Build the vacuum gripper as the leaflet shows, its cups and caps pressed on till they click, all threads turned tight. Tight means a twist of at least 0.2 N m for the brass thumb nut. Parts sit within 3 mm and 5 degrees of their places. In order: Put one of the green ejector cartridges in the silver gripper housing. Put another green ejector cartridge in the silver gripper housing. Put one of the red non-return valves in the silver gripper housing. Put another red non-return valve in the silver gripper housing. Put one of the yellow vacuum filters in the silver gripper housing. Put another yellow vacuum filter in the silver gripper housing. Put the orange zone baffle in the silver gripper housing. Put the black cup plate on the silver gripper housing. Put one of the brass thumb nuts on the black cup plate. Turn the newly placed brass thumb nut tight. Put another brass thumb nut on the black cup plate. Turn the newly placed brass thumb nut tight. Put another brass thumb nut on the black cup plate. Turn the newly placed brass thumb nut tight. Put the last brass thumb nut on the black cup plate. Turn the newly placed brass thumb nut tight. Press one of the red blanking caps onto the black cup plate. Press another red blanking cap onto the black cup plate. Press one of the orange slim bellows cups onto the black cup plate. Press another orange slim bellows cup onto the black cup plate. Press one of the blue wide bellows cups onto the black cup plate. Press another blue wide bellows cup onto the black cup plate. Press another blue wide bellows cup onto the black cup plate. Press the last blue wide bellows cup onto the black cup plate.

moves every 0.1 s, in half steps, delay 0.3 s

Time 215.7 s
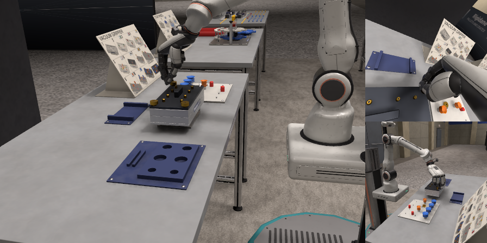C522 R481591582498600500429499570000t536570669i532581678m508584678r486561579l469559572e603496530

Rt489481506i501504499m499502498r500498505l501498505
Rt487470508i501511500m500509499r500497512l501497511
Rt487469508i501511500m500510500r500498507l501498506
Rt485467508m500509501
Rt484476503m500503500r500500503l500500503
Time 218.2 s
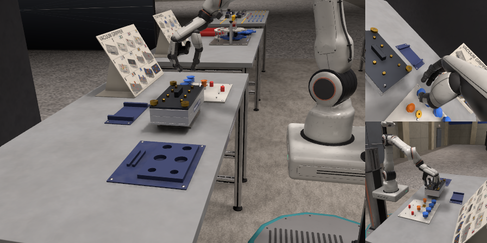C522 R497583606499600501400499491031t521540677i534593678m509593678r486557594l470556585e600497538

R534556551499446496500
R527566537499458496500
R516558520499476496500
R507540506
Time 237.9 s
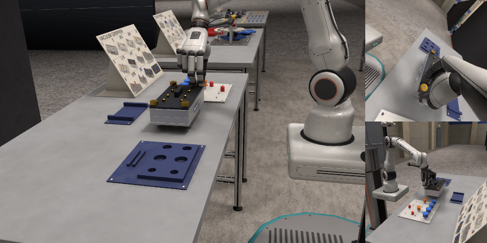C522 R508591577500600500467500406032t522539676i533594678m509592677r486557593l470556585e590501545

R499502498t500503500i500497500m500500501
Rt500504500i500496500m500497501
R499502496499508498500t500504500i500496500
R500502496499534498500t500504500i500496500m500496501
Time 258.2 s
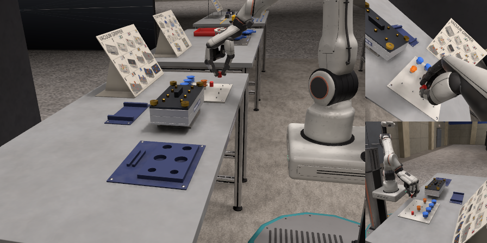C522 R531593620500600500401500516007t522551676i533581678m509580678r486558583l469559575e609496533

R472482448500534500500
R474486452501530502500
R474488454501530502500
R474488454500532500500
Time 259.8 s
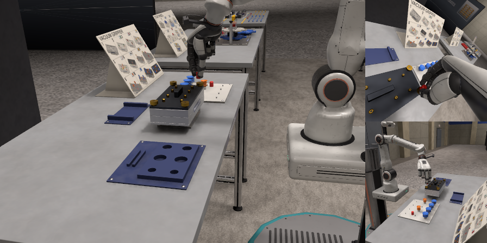C522 R506582574499600501468499595007t522551676i534580678m509580678r485560580l469560572e623496524

R472510448497534499500
R479514461497526499500
R488518474497518497500
R495514487
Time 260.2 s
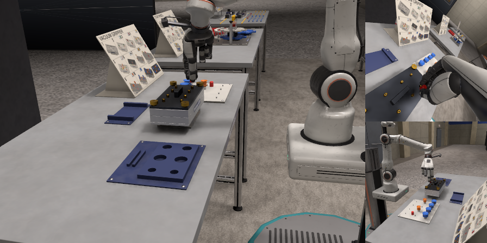C522 R500582562499600501496499600007t522551676i534580678m509580678r485560580l469560572e609496526

R499508496497502499500
hold
hold
R503498501
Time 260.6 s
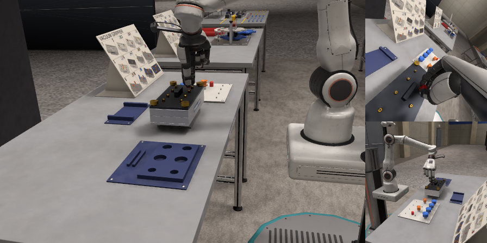C522 R497585556500600501507499600007t522551676i534580678m509580678r485560580l469560572e600496526

hold
R503498501
R503498503
hold
hold
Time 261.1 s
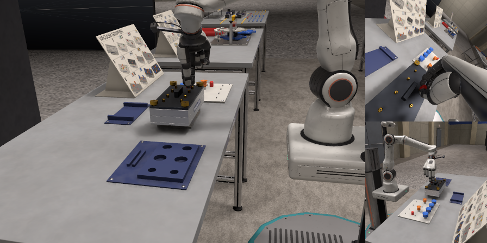C522 R497585557500600500507500600007t522551676i534580678m509580678r485560580l469560572e600496526

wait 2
R502502499503500501500
R502506499
R502512499503500501500
R502516499
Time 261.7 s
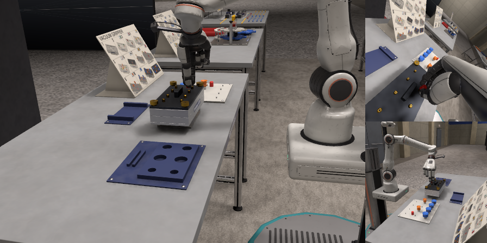C522 R497585557500600500507500600007t522551676i534580678m509580678r485560580l469560572e600496526

R502520499
R501518502
R501518502
R503516501
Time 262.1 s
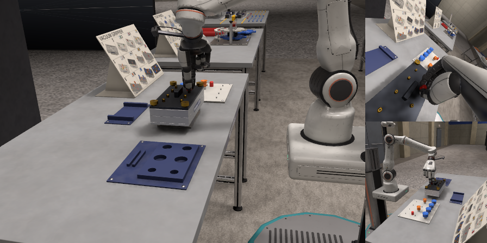C522 R497588557500600502507498600007t522551676i534580678m509580678r485560580l469560572e600497526

hold
hold
R500506500
R500500500
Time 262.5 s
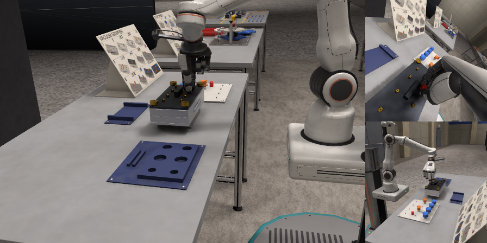C522 R497590557499600502507498600007t522551676i534580678m509579677r485560580l469560572e599497526

R501496502
R501492502
R501492502
hold
hold
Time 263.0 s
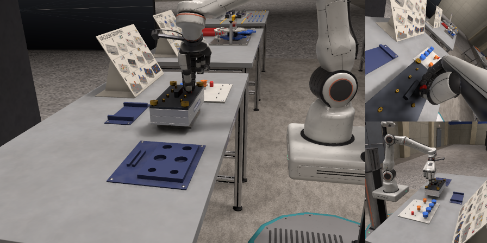C522 R497590557500600502507498600007t522551676i534580678m509580678r485560580l469560572e599497526

R501492502500500500500t500508498i499496499m499496498
Rt500501500i500501500m500499500
Rt500499500m500501500
R502494499t500499500i500502500m501502500
Rt500499499i500502500m500502499
Rt500498499i500503500m500503499
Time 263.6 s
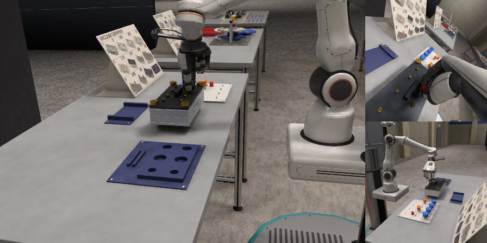C522 R497590557500600502507498600009t522550677i534581678m509580678r485560580l469560572e599497526

Rt500496500i500505500m500507499r500500504l501497503
Rm500506500r500498505l500498504
Rt500498500m500503500r501496506l501497508
Rr500498508l500500505
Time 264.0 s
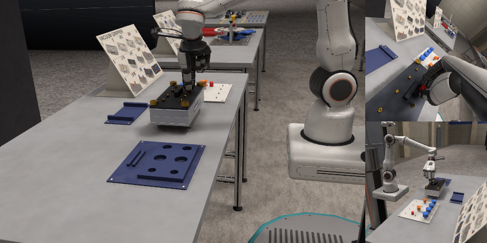C522 R497589557500600502507498600013t522548676i534583678m509583678r485560580l469560572e599497526

R503490501l501499503
R503474501r500501505l500500502
R504464509500498500500t500499500i500501500m500501500r500500503l500500502
R508466522500494500500r500500503l501500502
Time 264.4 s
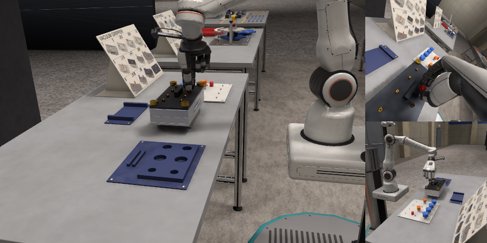C522 R497589557500600502507498600021t521545677i534587678m509588678r486557586l469556579e599497526

R515474546500486500500l501500502
R524482574500478500500
R531490595500472500500l500499502
R535496604500470500500
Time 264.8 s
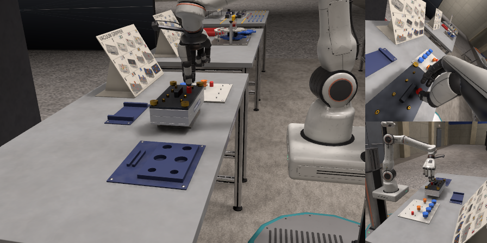C522 R498583559500600502505498600022t521545676i534588678m509589678r486557593l469556582e602496526

R536498606501470502500
R535498606501468502500
R535500606503468501500l501500500
R535502606503470501500
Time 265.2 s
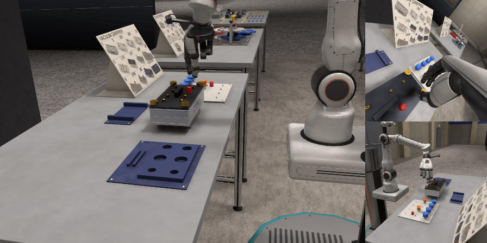C522 R503581577501600501485499599023t521544676i534588678m509589678r486557594l469555584e612496526

R534504607503470501500
R534506607503468503500
R535510604503470503500
R533514601503472501500
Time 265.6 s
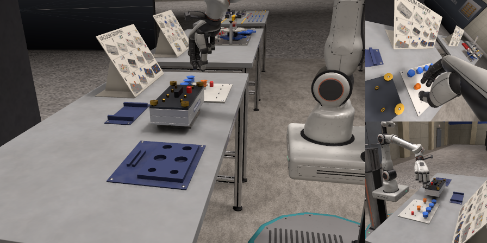C522 R510581600501600499462501592023t521544676i534588678m509589678r486557594l470555584e616496524

R530518598503472501500
R531526595503472501500
R530532591503474501500
R527546584501478504500
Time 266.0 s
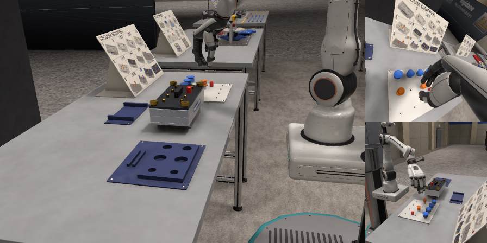C522 R516583622501600499441501581023t521544676i534588678m509589678r486557594l470555584e610496528

R521560569501482502500
R514560544503488501500
R506546517503494501500
R503524503
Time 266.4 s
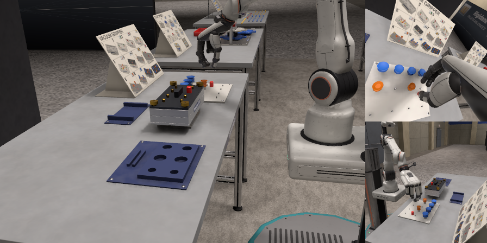C522 R521589640501600499428501569023t521544676i534588678m509589678r486557594l470555584e603497540

hold
hold
hold
hold
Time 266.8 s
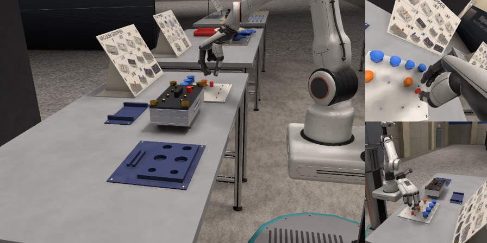C522 R524600648501600500422501563023t521544676i534588678m509589678r486557594l470555584e600499548

hold
R499498496
hold
R499500496
hold
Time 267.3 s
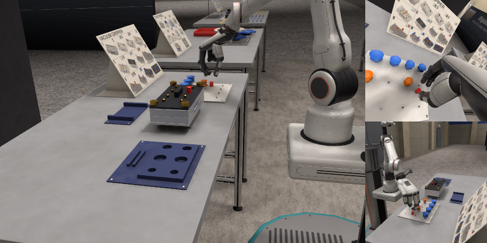C522 R524601648500600500422500563023t521544676i534588678m509589678r486557594l470555584e600499547

hold
R502500499
R503510503
R506524504
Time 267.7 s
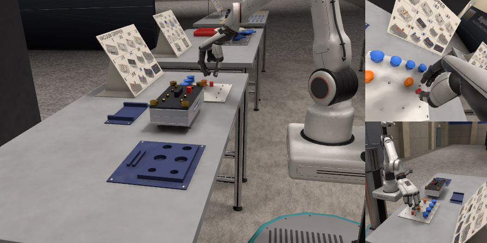C522 R523601648500600500422500563023t521544676i534588678m509589678r486557594l470555584e600499547

R503538503
R502542499
R501534497
R501522497
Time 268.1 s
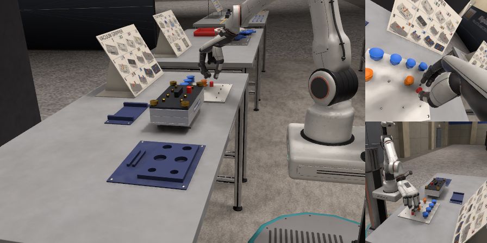C522 R524604648500600500422500563023t521544676i534588678m509589678r486557594l470555584e600499548

R502508499
hold
hold
R499498498t500502500i500497500m500498500
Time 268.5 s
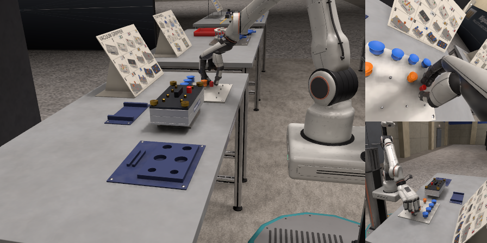C522 R524611648500600500422500563023t521544676i534588678m509589678r486557594l470555584e598500551

Rt500504500i500495500m500495500
Ri500495500
Rt500503500i500495500m500495500
Rt500503500i500495500m500495500
Rt500503500i500495500m500495500
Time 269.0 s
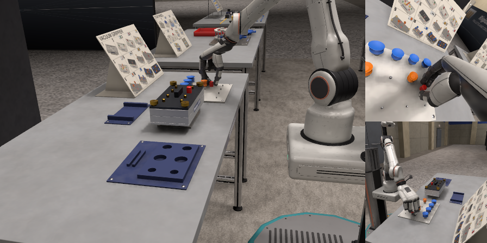C522 R524611648500600500422500563019t522546676i534586678m509587678r486557594l470555584e598500551

Rt500499500i500499500m500495500
Rt499500500i500498499m500499500
Rt501508498i499495498m499498498r500500499l500500499
Rt501515496i499493498m499496497r500500496l501500496
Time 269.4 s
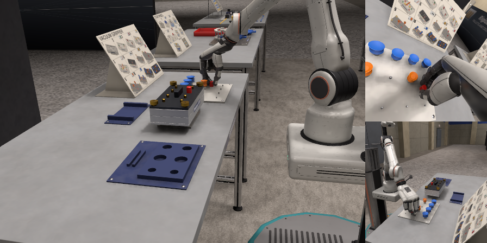C522 R524611648500600500422500563011t521549677i534581679m509581678r486557594l470555584e598500551

R502498499
R502484499i498493498m500495498r500500496l501501496
R500464496i498492497m500494498r500500496l501501496
R494442485500502500500t502513496r500500496
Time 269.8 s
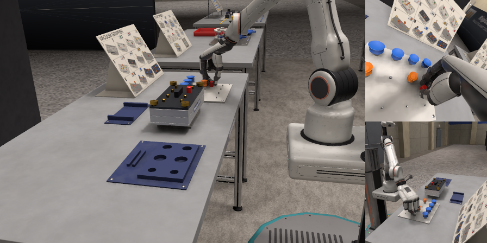C522 R524611648500600500422500563008t521550676i534580678m509579677r486557591l470555582e598500551

R487428471500504500500t502512496m500495498r500501496l500501497
R476424447500506500500t502513496r500501496l500501497
R468434425500508500500t502515495i498491497m499494497r500501496l500501497
R460446410499510498500t503517495m499493497r499501496l500501497
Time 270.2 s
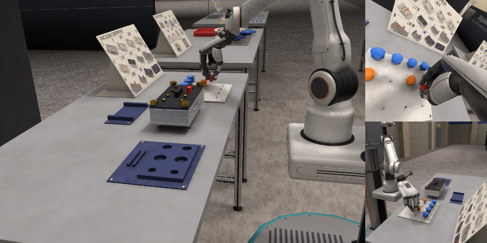C522 R523603646500600500423500564007t521551676i534579678m509579677r486557587l470556577e600499548

R456458405499512498500i497490497
R455468402500512500500r499502498l500501498
R454476400498512501500r500502498l500501499
R453480398497512499500
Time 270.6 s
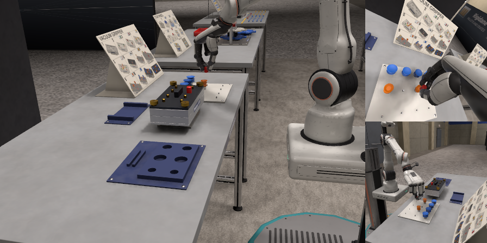C522 R517590633500600501427500568007t521551676i535579678m508579677r486558582l470558574e605496535

R453484398497512499500i498489496r500502499
R453488398497512499500
R453490398497510499500
R453492396498510501500
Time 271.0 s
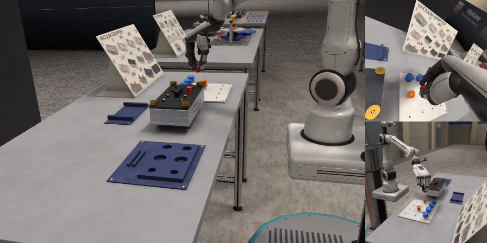C522 R508585611500600501434499575006t521551676i534580679m508579677r486560580l469559572e612496526

R453494396498512501500
R453498398497512499500
R451500399497512499500
R453502398496512500500
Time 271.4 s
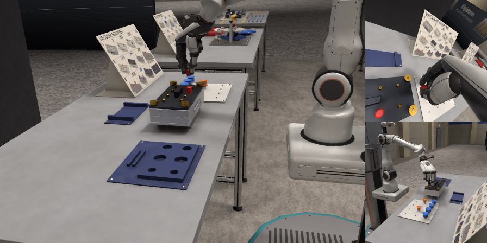C522 R497582586500600501442499581006t521551676i534579679m508579677r486561580l469559572e615496525

R453502398496510500500
R455504404497510499500
R460508410497510499500
R472516436496506500500
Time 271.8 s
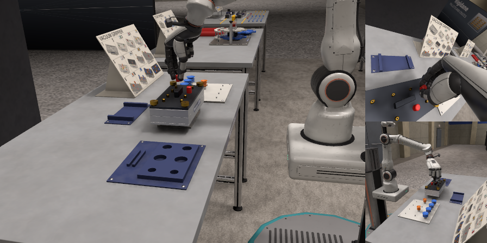C522 R487582564499600501450499587006t521551676i534579679m508579677r486561580l469559572e610496526

R484518463496504500500
R494512485
hold
hold
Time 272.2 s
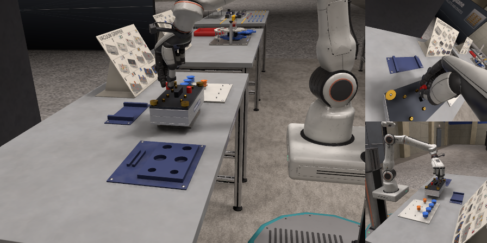C522 R479584547500600501456499590006t521551676i534579679m508579677r486561580l469559572e600497525

hold
hold
hold
R503500503
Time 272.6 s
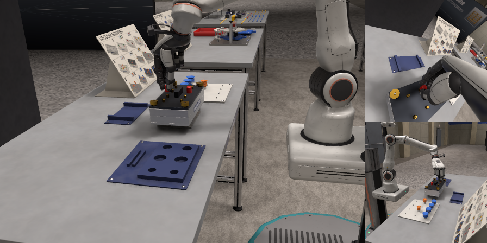C522 R479585546500600500457500590006t521551676i534579679m508579677r486561580l469559572e598497525

hold
hold
hold
Ri497489495
R503498501501500502500
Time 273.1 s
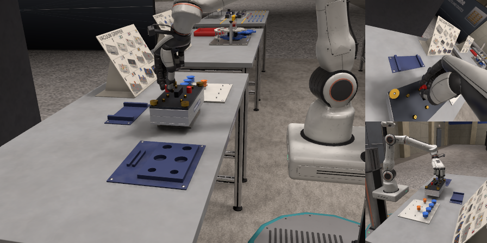C522 R479585546500600500456500590006t521551676i534579679m508579677r486561580l469559572e598497525

R503498501501500504500
R502500499502500506500
R502502499505500507500
R504506500505500507500
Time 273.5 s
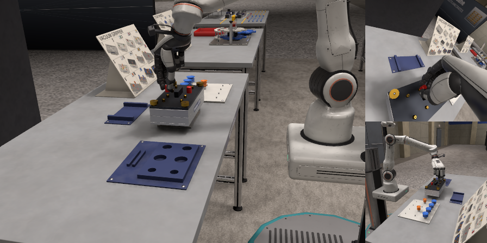C522 R479585546499600500457499590006t521551676i534579678m508579677r486561580l469559572e599497525

R504512500
R501516502
R501518502
R503518501
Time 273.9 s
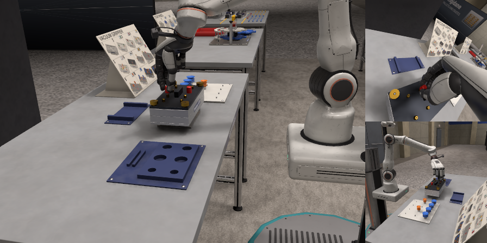C522 R479586546495600503456495590006t521551676i534579678m508579677r486561580l469559572e601496525

R503516501
R502514499
hold
R503510501
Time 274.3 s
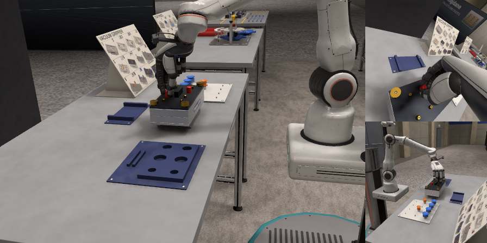C522 R479590546495600503457495590006t521551676i534579678m508579677r486561580l469559572e600497525

R503504501
R503500501
R503494501
R503490501
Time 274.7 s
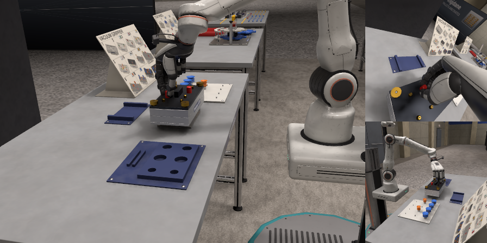C522 R479590546494600503456495590006t521551676i534579678m508578677r486561580l469559572e600497525

R503490501
hold
R503490501
hold
Rt501513496i498491497m500495498
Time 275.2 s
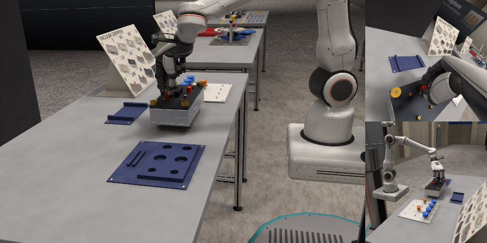C522 R479590546495600503457495590006t521551676i534579678m508579677r486561580l469559572e600497525

Rt500504499i499497499m500498499
Rt500499500i500501500m500501500
Rt500499500i500501500m500501500
Rt500499500i500502500m500502500
Rt500498500i500502500m500502500
Rt500495500i500506500m500507500r500499502l500499502
Rr500500505
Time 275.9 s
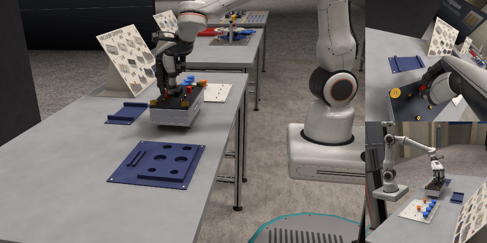C522 R479589546495600503457495590010t521549677i534581678m508580678r486561580l469559572e600496525

Rt500498500i499504500r500499506l501497507
Rr500495506l501499504
R501496502r500496506l501498508
R501482502r500499506
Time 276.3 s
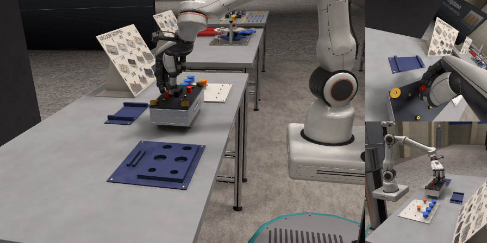C522 R479589546495600503457495590021t521544677i534587678m509587678r486560583l468558574e600496525

R503466503t500498500i500503500m500503500r500501505l501499505
R509462514500504500500t500492500i500508500m500508500r500500503
R516470530499508498500r500500502
R525478557499512498500l500500501
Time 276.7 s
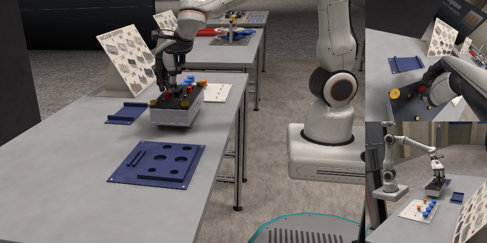C522 R479586546495600503457495590021t521545677i533588678m509588678r486557591l469556583e600496525

R538488580497518499500
R547496596497522499500
R546500600499524498500
R546502600501526497500
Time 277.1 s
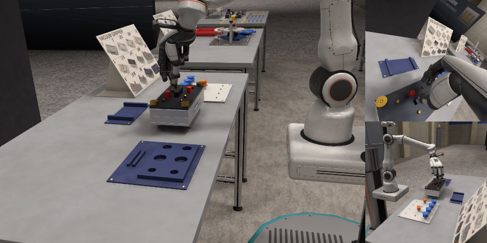C522 R483581555496600503463496593037t521537677i533595678m509595678r486557593l470556584e603496526

R548506600500526496500
R548512600500524496500
R545518596501522497500
R545526596501524497500
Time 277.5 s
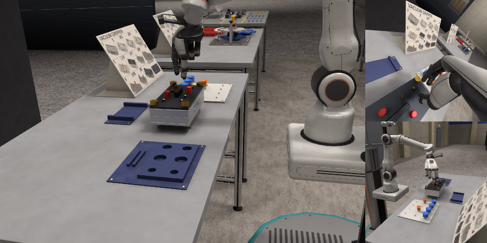C522 R492581576497600501480498598037t521537677i533595678m509596678r486557594l469556585e606496527

R543536591501522497500
R538552580501520497500
R531564561501516497500
R518560538502510499500
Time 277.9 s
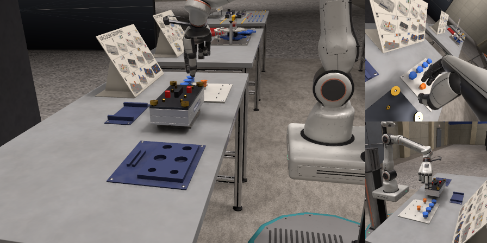C522 R502586597499600500497500600037t521537677i533595678m509596678r486557594l469556585e603496529

R507548514
R503526501
hold
hold
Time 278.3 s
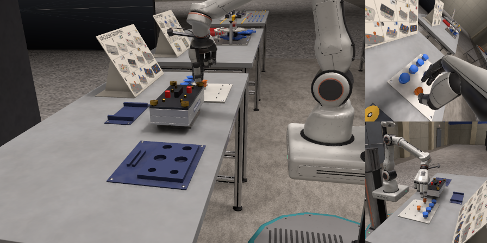C522 R507598609500600499507501600037t521537677i533595678m509596678r486557594l469556585e597497533

hold
R503514497
R505528496
R503530497
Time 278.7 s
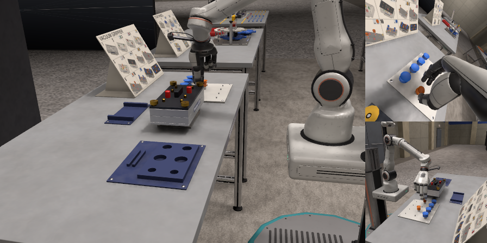C522 R507600609500600500507500600037t521537677i533595678m509596678r486557594l469556585e596497534

R501522497
R502512499
hold
hold
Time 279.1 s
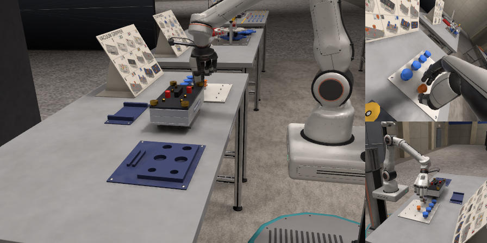C522 R507606608500600500507500600037t521537677i533595678m509596678r486557594l469556585e595498534

Rt501503500i500496500m500497500
Rt501505500i500494500m500495500
Ri500494500m500495500
Rt500504500i500494500m500495500
Rt500504500i500494500m500495500
